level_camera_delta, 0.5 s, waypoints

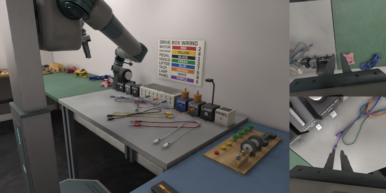R -225 374 1525, -22 98 1, -3 0 -100, 22. L -449 168 1703, 16 97 16, -72 0 70, 22. Base. Camera 460, 0 28 96, 100 0 0

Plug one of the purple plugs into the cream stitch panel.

R480509516500536500500 L500500499 B500500500
